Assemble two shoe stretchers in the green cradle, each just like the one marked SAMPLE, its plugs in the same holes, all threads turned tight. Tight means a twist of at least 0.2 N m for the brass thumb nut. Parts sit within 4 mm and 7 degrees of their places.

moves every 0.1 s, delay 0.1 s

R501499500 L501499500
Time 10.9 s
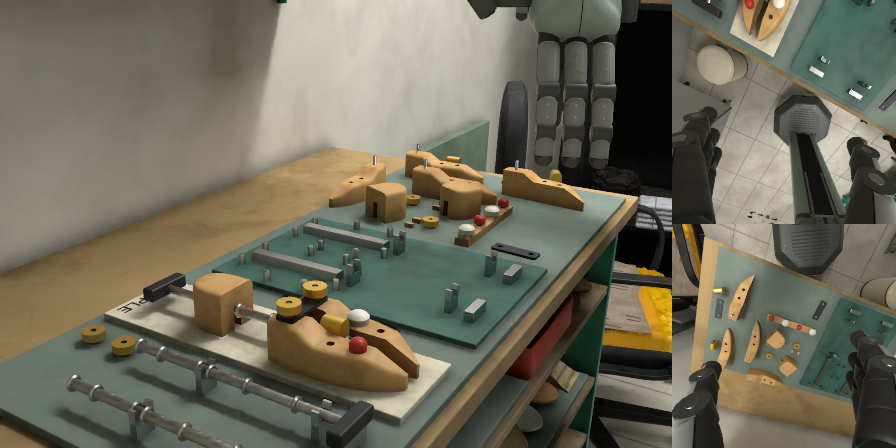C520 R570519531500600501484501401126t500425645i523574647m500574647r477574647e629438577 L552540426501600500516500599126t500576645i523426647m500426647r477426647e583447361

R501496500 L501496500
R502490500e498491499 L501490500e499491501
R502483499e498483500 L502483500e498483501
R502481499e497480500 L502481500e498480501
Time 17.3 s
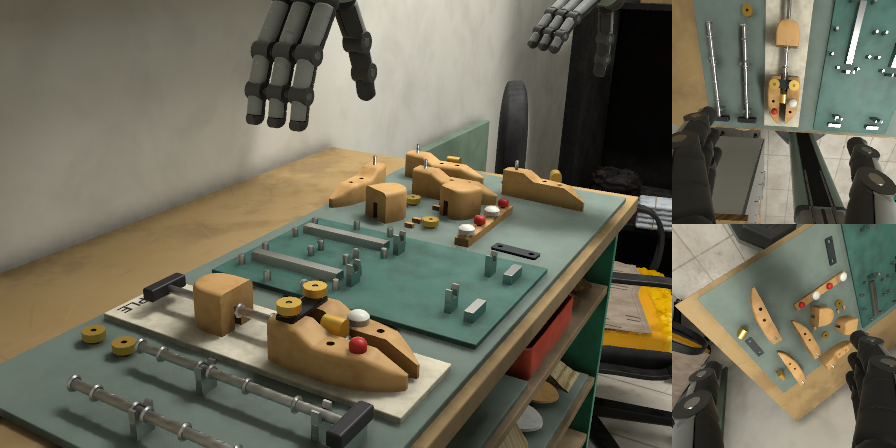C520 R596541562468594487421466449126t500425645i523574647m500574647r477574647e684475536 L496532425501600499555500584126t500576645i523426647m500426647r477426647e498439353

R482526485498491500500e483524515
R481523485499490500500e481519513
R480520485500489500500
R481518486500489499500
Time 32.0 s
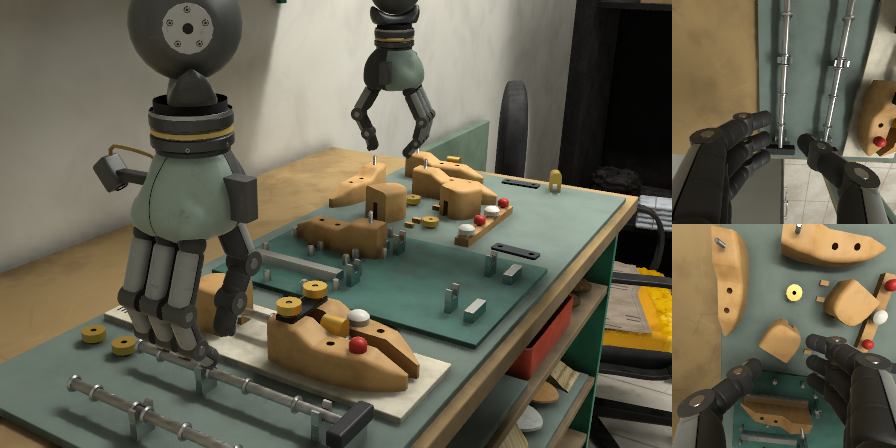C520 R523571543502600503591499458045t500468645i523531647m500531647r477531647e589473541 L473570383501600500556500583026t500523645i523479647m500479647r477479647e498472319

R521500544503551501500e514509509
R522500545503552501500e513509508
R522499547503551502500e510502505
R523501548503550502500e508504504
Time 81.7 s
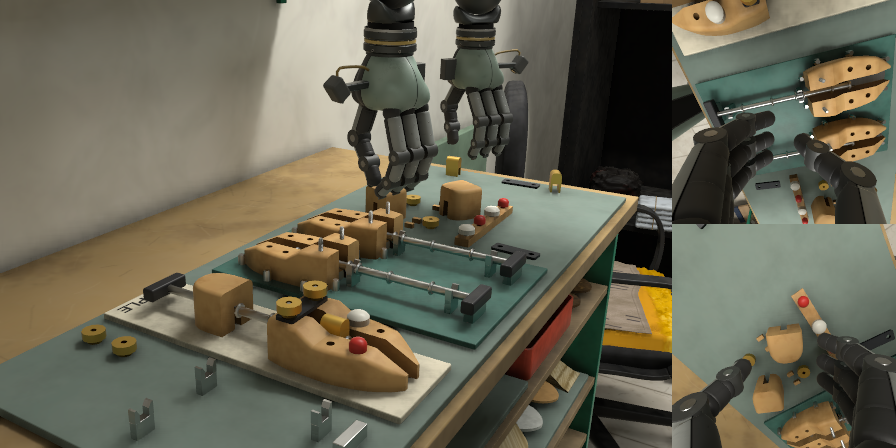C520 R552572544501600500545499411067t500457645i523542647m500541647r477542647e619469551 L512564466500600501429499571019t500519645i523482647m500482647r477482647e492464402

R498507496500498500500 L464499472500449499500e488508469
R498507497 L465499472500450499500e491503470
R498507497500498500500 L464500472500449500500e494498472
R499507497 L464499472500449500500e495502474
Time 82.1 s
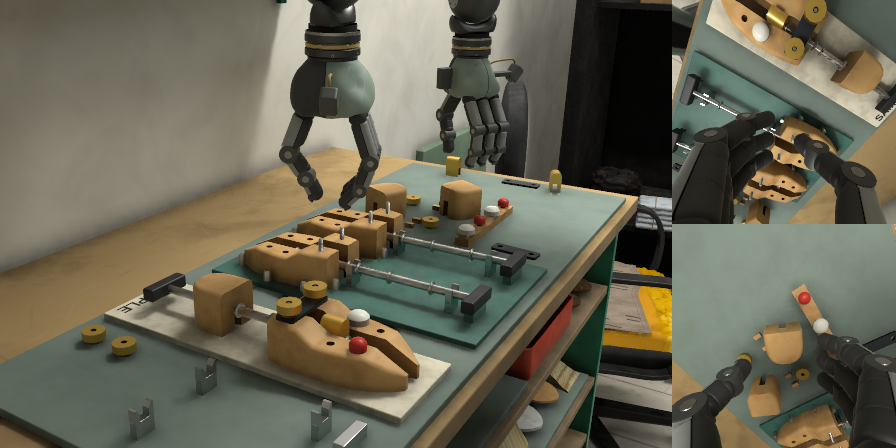C520 R551575543501600500547499412067t500457645i523542647m500541647r477542647e616470551 L496564454500600500400500502019t500519645i523482647m500482647r477482647e486465387

R500507497 L465499473500450500500e494508474
R501506498500499500500 L464500472500449500500e495508474
R500505498e497507501 L463499471500449500500e498501476
R500505499501499500500e498510502 L461499470500449500500e500499478
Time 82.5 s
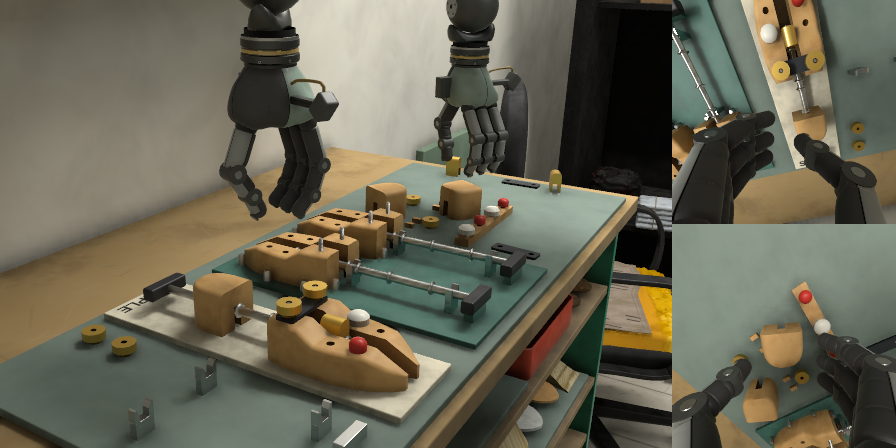C520 R551578543501600499549499413067t500457645i523542647m500541647r477542647e615471551 L480564443500600500426500433019t500519645i523482647m500482647r477482647e484467375

R501505499e497509501 L460499469500449500500
R501504499e498507501 L458500467500450500500
R501504499500499501500e498504500 L455501465500450500500
R500504499 L454504464500453500500
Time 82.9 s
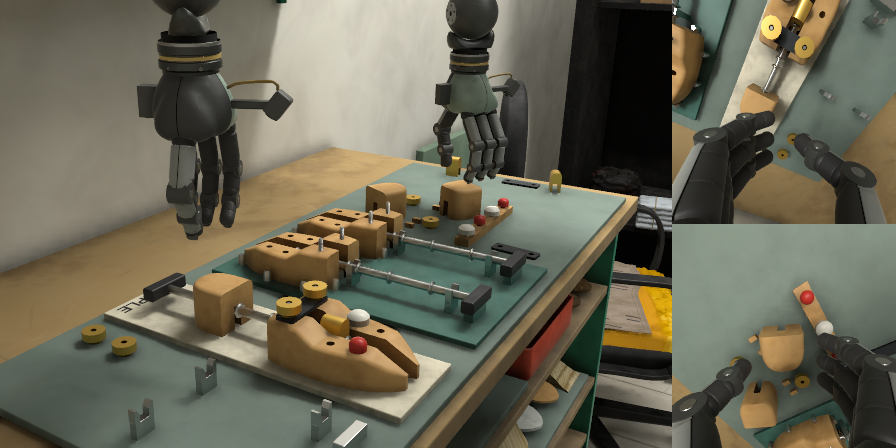C520 R551581543501600500550500413067t500457645i523542647m500541647r477542647e615475551 L462564430500600500493500400019t500519645i523482647m500482647r477482647e484468364

R500503499 L456506466500459500500
R501502499 L467511475500471500500
R502502499 L481514485499483500500
R502501500 L493509493499493501500
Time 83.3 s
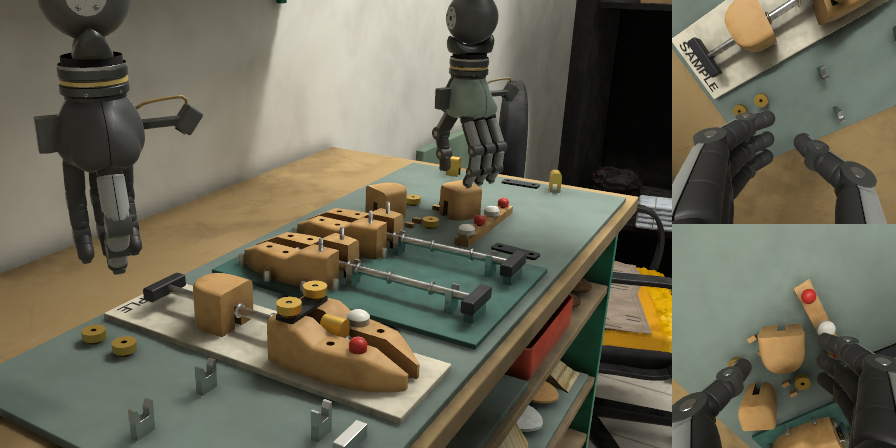C520 R550582542501600500550500414067t500457645i523542647m500541647r477542647e615476551 L445569418501600500545500411019t500519645i523482647m500482647r477482647e483474358

hold
L502499500
hold
L501499499500500500500
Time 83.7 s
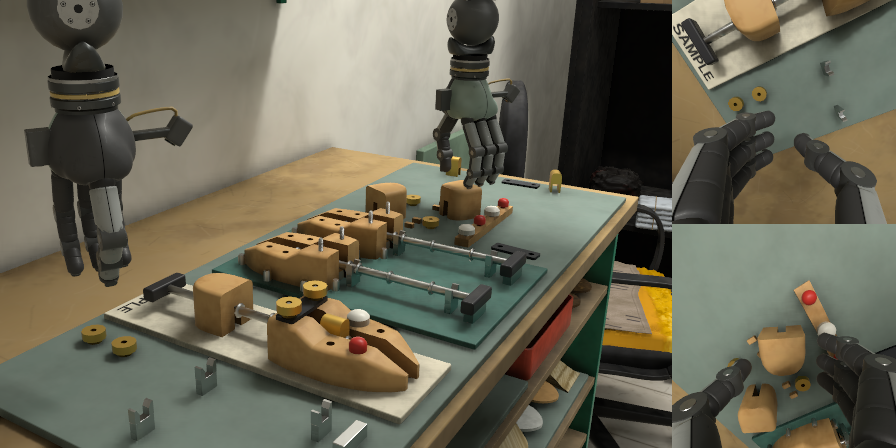C520 R551583543500600500550500414067t500457645i523542647m500541647r477542647e615476551 L443570417501600500548499412019t500519645i523482647m500482647r477482647e483475358

hold
R500499499
R500499498
L501499500
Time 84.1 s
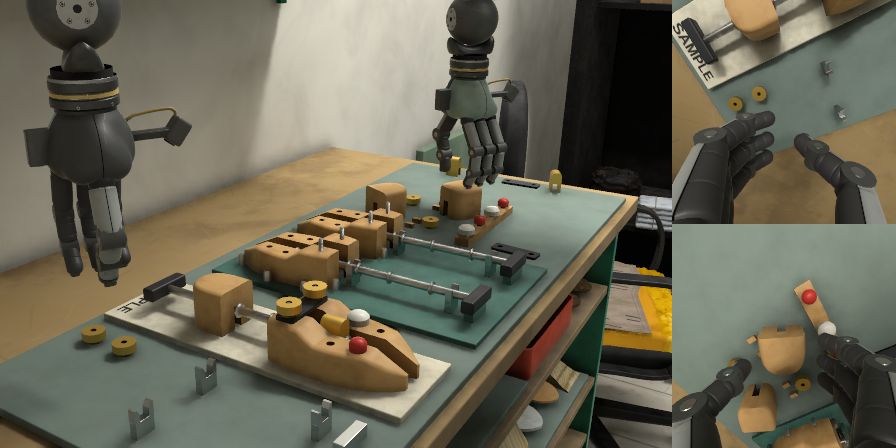C520 R550583542500600500550500414067t500457645i523542647m500541647r477542647e615476551 L443570417501600500548499412019t500519645i523482647m500482647r477482647e483475358

hold
hold
hold
R501508500
R501516501
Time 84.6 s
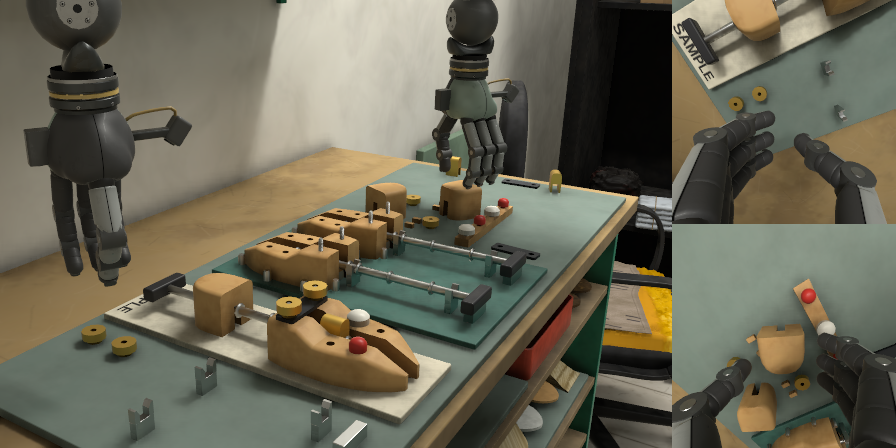C520 R550583542500600500550500414067t500457645i523542647m500541647r477542647e615476551 L443570417501600500548499412019t500519645i523482647m500482647r477482647e483475359

R501519501
R501515500500500500500
R502509500
hold
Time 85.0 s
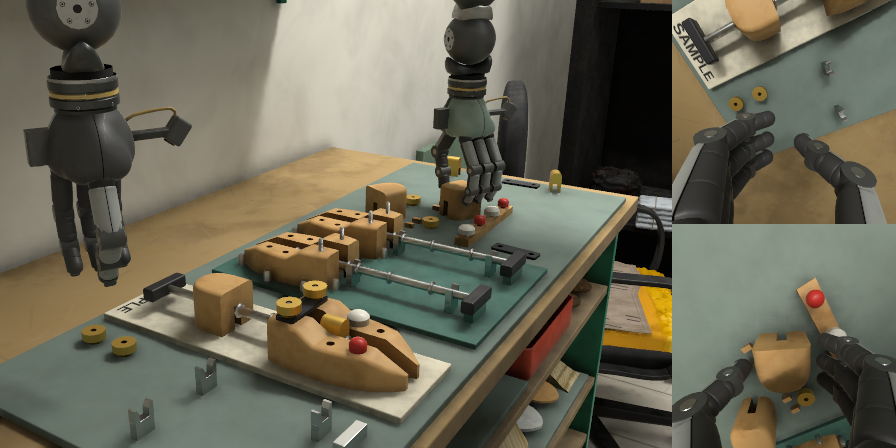C520 R550591543501600500550499414067t500457645i523542647m500541647r477542647e613480551 L443570417501600500548499412019t500519645i523482647m500482647r477482647e483475359

hold
hold
Rt500502500i500499500m500498500r500499500
Rt500505500i500495500m500495500r500496500
hold
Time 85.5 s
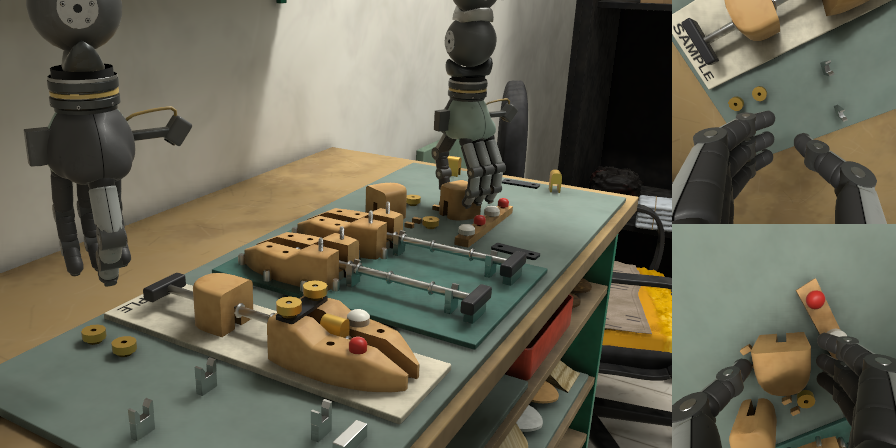C520 R550591543501600500550500414066t500457645i523542647m500541647r477542647e613480551 L443570417501600500548499412019t500519645i523482647m500482647r477482647e483475359

Rt500505500i500495500m500495500r500495500
Rt500505500i500495500m500495500r500495500
Rt500505500i500495500m500495500r500495500
Rt500505500i500495500m500495500r500495500
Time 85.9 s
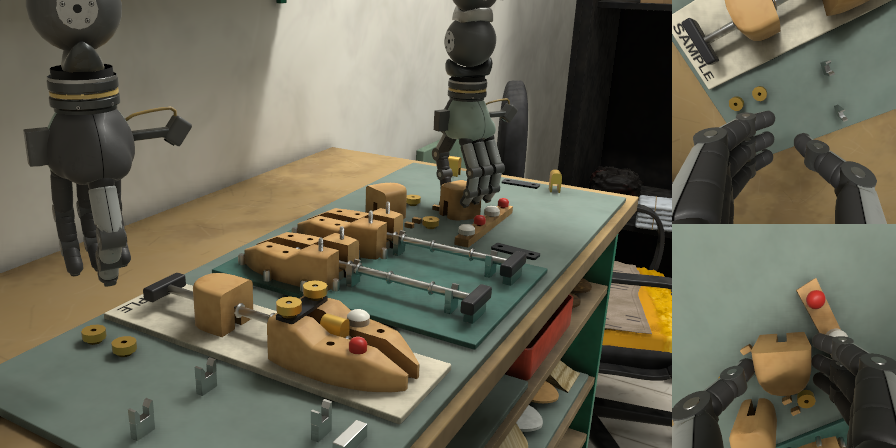C520 R550591543501600500550500414056t500462645i523537647m500536647r477537647e613480551 L443570417501600500548499412019t500519645i523482647m500482647r477482647e483475359

Rt500500499i500494500m500499500r500494500
Ri500499500r500494500
Rr500494499
Rr500493499
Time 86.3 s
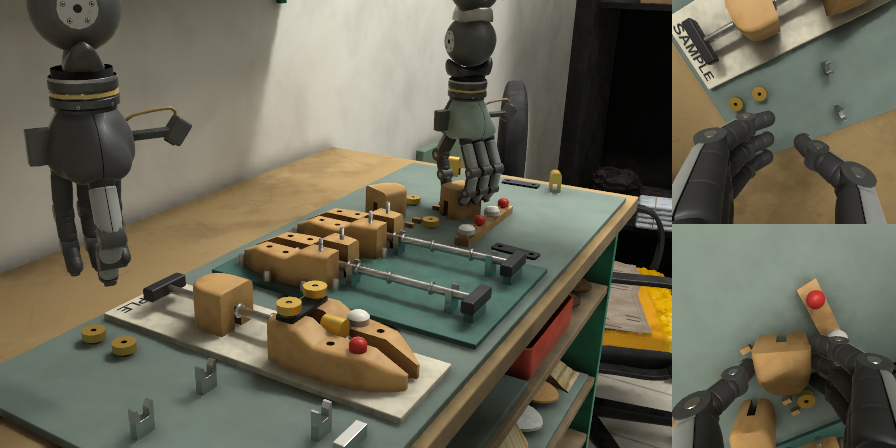C520 R550591543501600500550500414054t500462645i523533647m500534647r477531647e613480551 L443570417501600500548499412019t500519645i523482647m500482647r477482647e483475359

Rr500494499
Rt500502500i500498499m500498499r500499499
Rt500506500i500496499m500496499r500498499
Rt500510499i500494499m500495499r500497499
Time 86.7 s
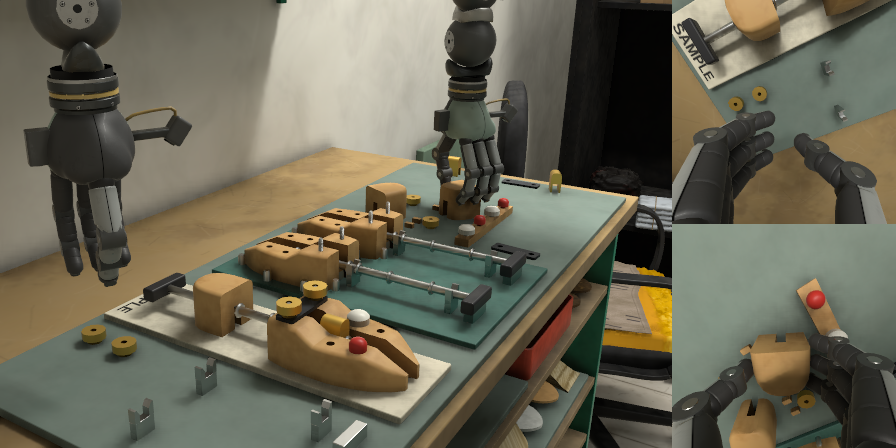C520 R550591543501600500550500414055t500461644i523533647m500534647r477527647e613480551 L443570417501600500548499412019t500519645i523482647m500482647r477482647e483475359

Rt500511499m500495499r500496499
R501497499r500495499
R500486497500495500500m500494499
R499473493500488500500i500494499
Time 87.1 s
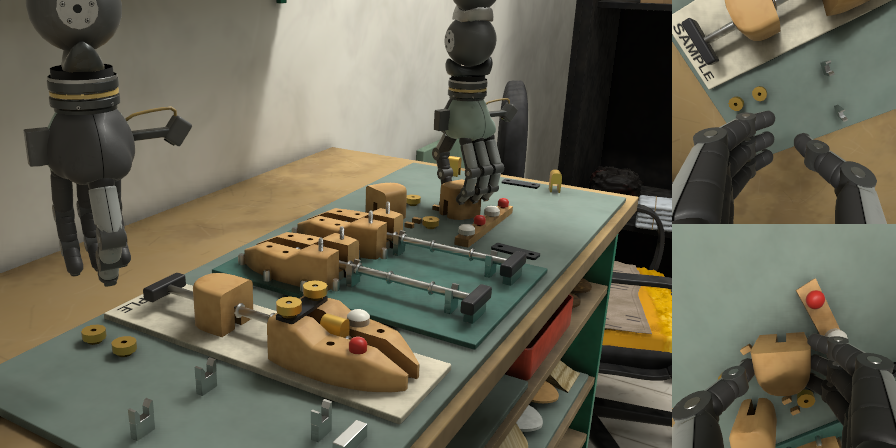C520 R551590543501600500551499414052t500463645i523532647m500533646r477528646e613480551 L443570417501600500548499412019t500519645i523482647m500482647r477482647e483475359

R496466478500474500500
R493467463500460500500e485477492
R491476454500452500500e478478490
R490486452500450500500e473484488
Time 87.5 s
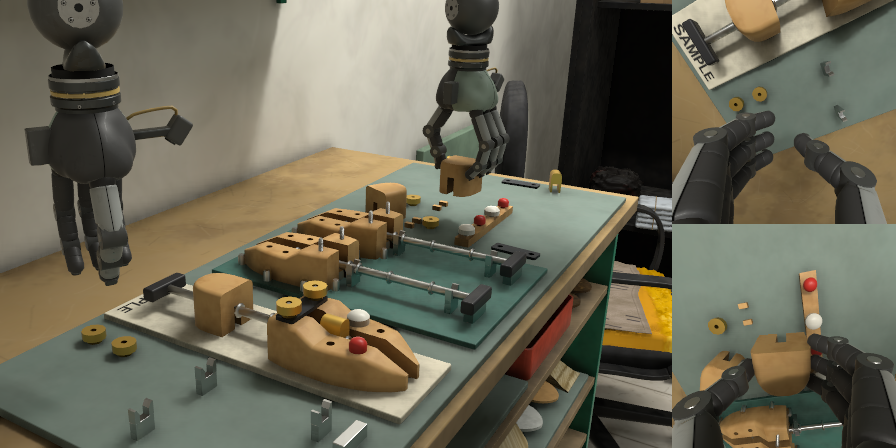C520 R548577532500600500584500445052t500463645i523532647m500533646r477528646e612472550 L443570417501600500548499412019t500519645i523482647m500482647r477482647e483475359

R491493452500449500500e471488487
R491497454500449500500
R491499454500449500500
R491501452500450500500
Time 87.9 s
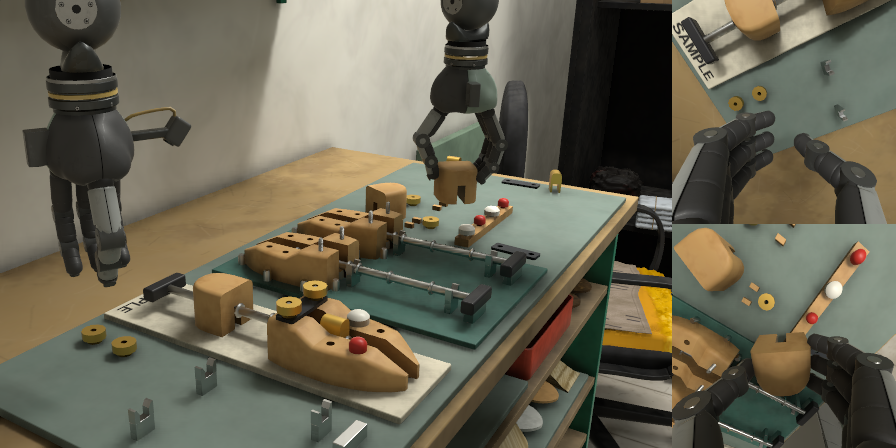C520 R543574511500600501598500519052t500463645i523532647m500533646r477528646e600466545 L443570417501600500548499412019t500519645i523482647m500482647r477482647e483475359

R490503448499451500500e460494475
R490506448499455500500
R493511461500468500500
R496515474500480500500
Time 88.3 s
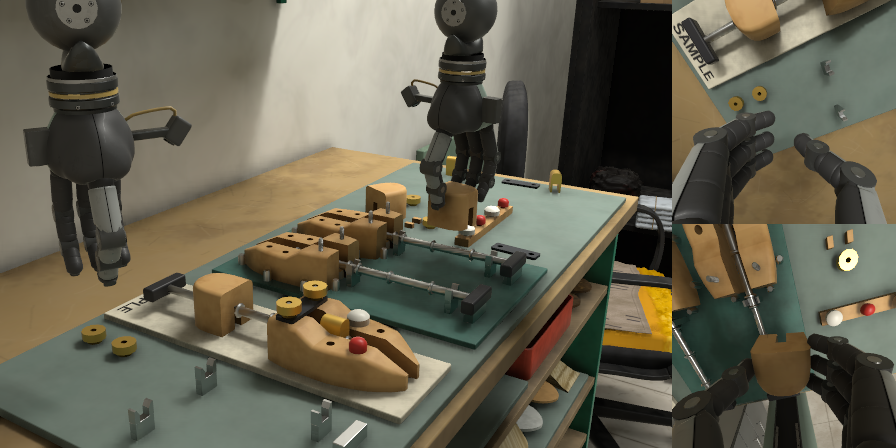C520 R538577490500600500563499577052t500463645i523532647m500532646r477528646e584463535 L443570417501600500548499412019t500519645i523482647m500482647r477482647e483475359

R499510489499492500500
R501503498499498501500
hold
hold
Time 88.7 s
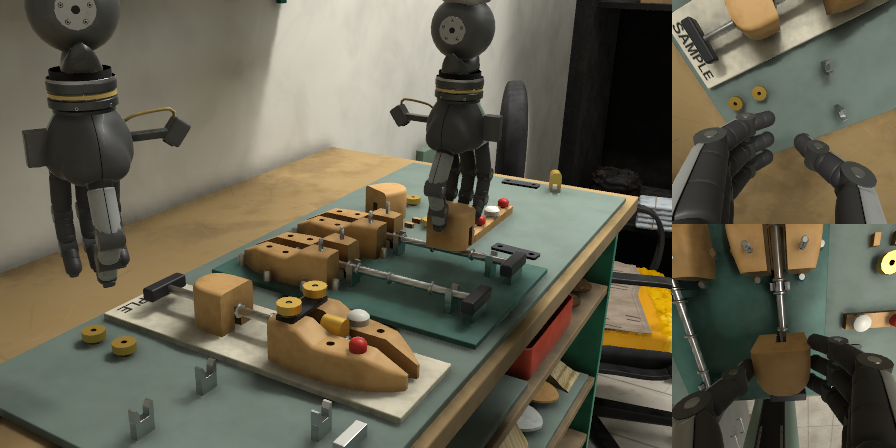C520 R537580486500600500554500584052t500463645i523532647m500532646r477528646e578466531 L443570417501600500548499412019t500519645i523482647m500482647r477482647e483475359

hold
hold
hold
R502500501
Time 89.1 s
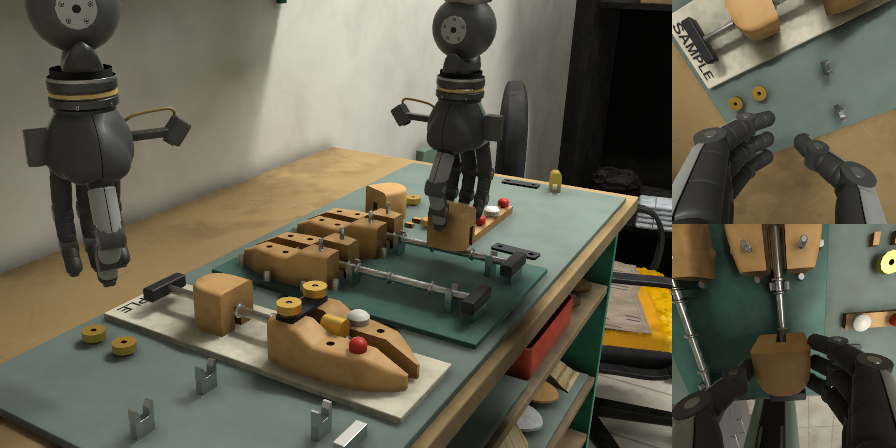C520 R537580486500600500554500584052t500463645i523532647m500532646r477528646e578466531 L443570417501600500548499412019t500519645i523482647m500482647r477482647e483475359

R502501501 L502499500
R502503500
R502504500
R502505500
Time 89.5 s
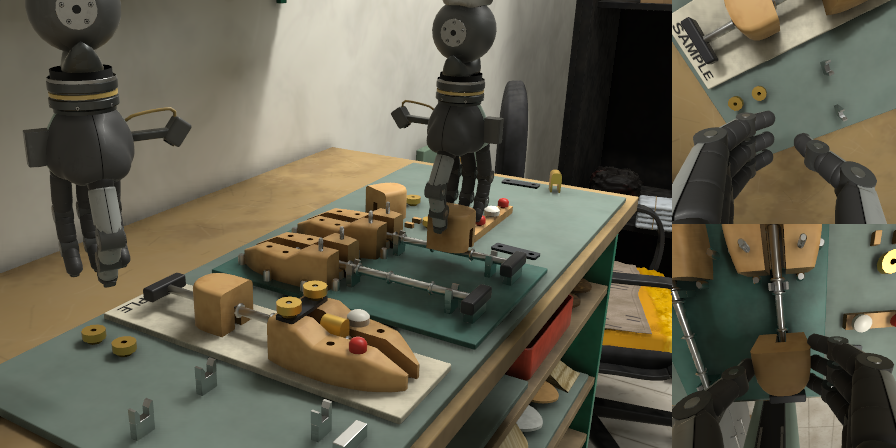C520 R537582486500600500554500584052t500463645i523532647m500532646r477528646e578467531 L443570417501600500548499412019t500519645i523482647m500482647r477482647e483475359

R501505500
R501505500
R501504500
R502505500
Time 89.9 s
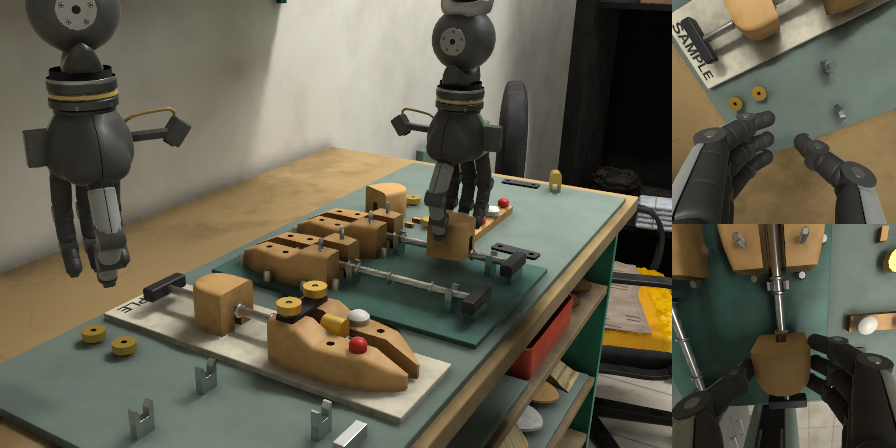C520 R537584486500600500554500584052t500463645i523532647m500532646r477528646e577468531 L443570417501600500548499412019t500519645i523482647m500482647r477482647e483475359

R502505500
R501505500
R501504500
R501505500
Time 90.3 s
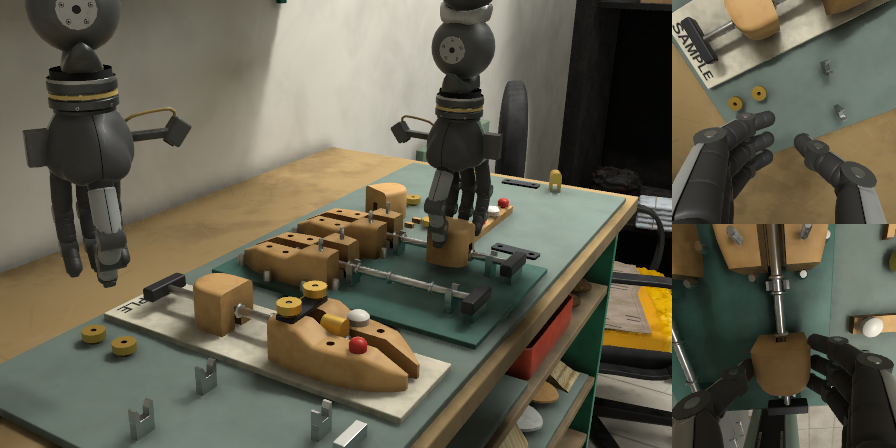C520 R537587486500600500554500584052t500463645i523532647m500533646r477528646e576470531 L443570417501600500548499412019t500519645i523482647m500482647r477482647e483475359

R501505500
R502504500
R502502500
hold
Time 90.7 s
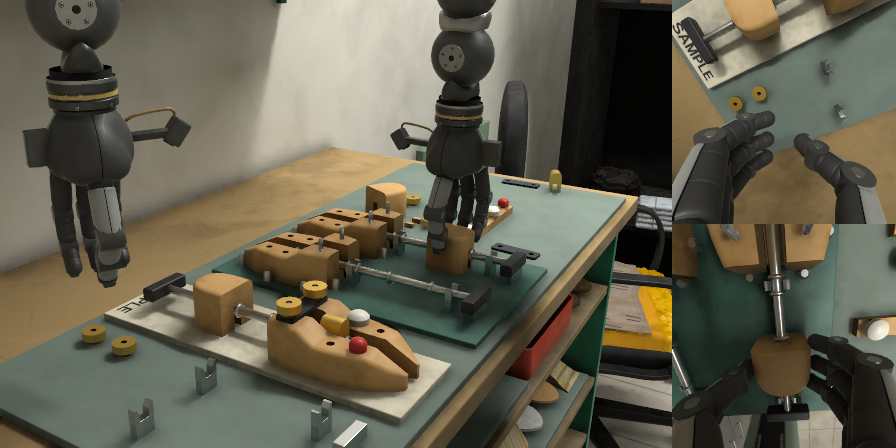C520 R537589486500600500554500584052t500463645i523532647m500533646r477528646e576472531 L443570417501600500548499412019t500519645i523482647m500482647r477482647e483475359

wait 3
R502500501
hold
hold
Rt500505499i500497500m500497500r500498500
Rt500501500i500500501m500500501r500501500
R502498501t500499500i500501500m500501500
R502496500r500501500
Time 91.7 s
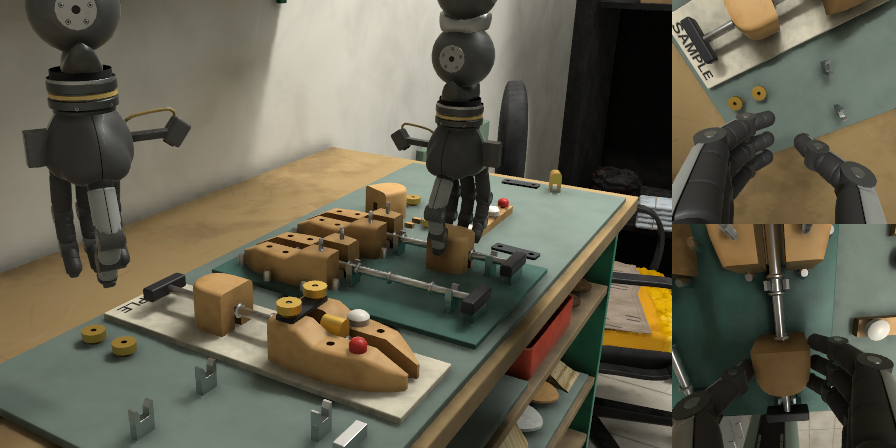C520 R537589486500600500554500584053t500462645i523532647m500533647r477528647e576472531 L443570416501600500548499412019t500519645i523482647m500482647r477482647e483475359

R502486500t500499500i500501499m500501499r500501500
R501475502500502501500t500499500i500502500m500502500r500501500
R496469513500511501500t500495500i500505500m500505500r500505500
R493470526500522500500t500493500i500508500m500508500r500511500
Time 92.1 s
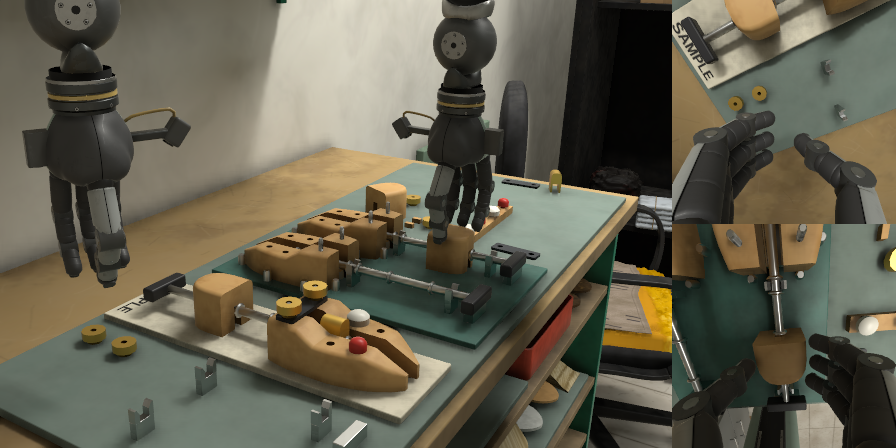C520 R538583486499600500555500584055t500461645i523534647m500534646r477529647e578468532 L443571417501600500548499412019t500519645i523482647m500482647r477482647e483475359

R489479538499534499500t500495500r500512500e519492511
R487489544499543499500e516500511
R486496544500547500500
R487498541500548500500
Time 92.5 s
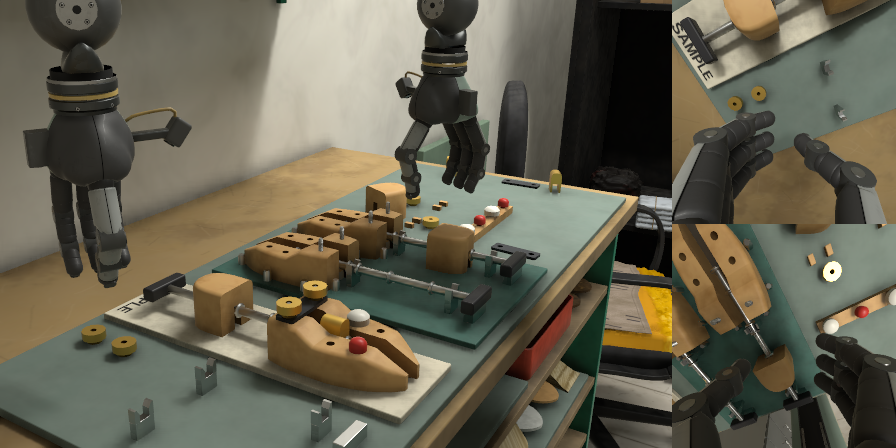C520 R533574501500600499587500550067t500456645i523541647m500541646r477540647e586465537 L443570417501600500548499412019t500519645i523482647m500482647r477482647e483475359

R489499537500547500500
R489499537501546500500
R489501538501546500500
R488503540500546500500e497511501
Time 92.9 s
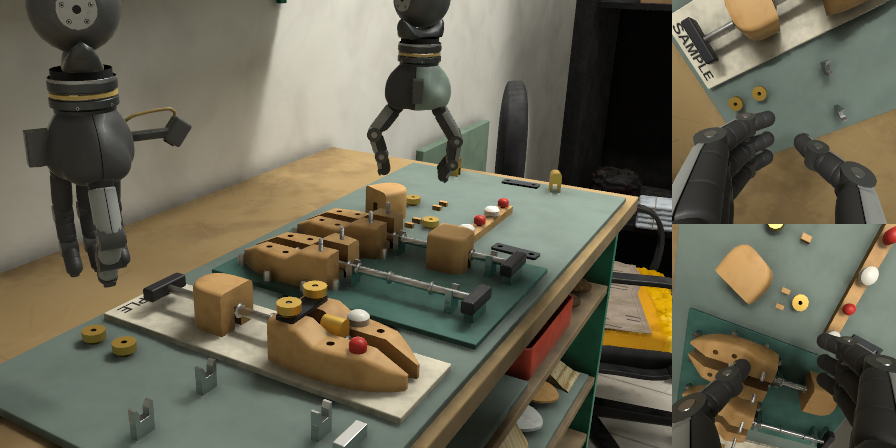C520 R527574518500600500598500481068t500456645i523541647m500542646r477542647e590470541 L443570417501600500548499412019t500519645i523482647m500482647r477482647e483475358

R488508541500544500500
R488512541501541500500
R492517529501530500500
R495519516501518500500
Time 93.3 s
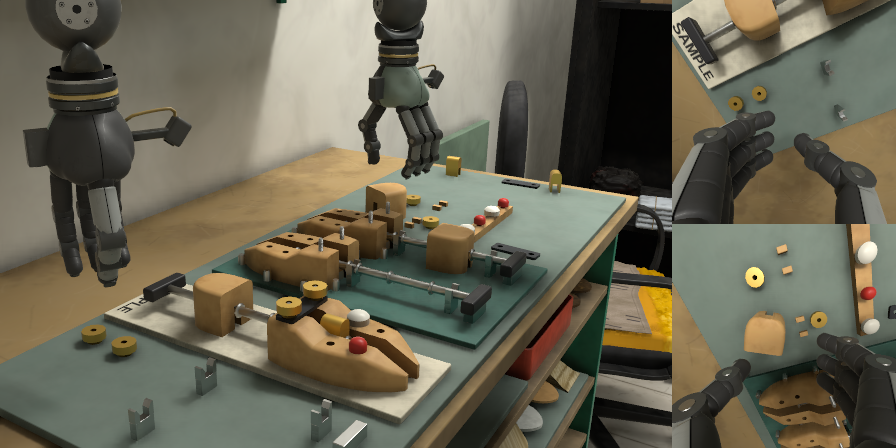C520 R522577536501600500565499424068t500456645i523541647m500542646r477542647e589475541 L443570417501600500548499412019t500519645i523482647m500482647r477482647e483475358

R499513505500507501500
R501504501500502501500
hold
hold
